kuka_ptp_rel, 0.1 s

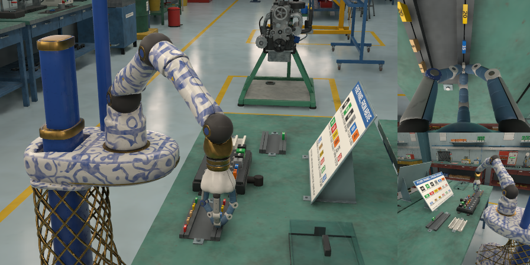R joints 52 48 7 76 -6 55 -17, 438 -419 28, 1 0 -100, 89 -46 1, 5, tips 0 -11 146, 9 5 145, -9 5 146. Torso joints 525. Base. Camera 630 -1707 705, -18 93 -32, 98 18 -1

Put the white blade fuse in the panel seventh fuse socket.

GRIP(0.0)
SET_thumb({thumb_x 0.0, thumb_y 4.0, thumb_z -2.3})
SET_index({index_x -4.6, index_y -2.1, index_z -2.2})
SET_middle({middle_x 5.0, middle_y -3.0, middle_z -2.3})
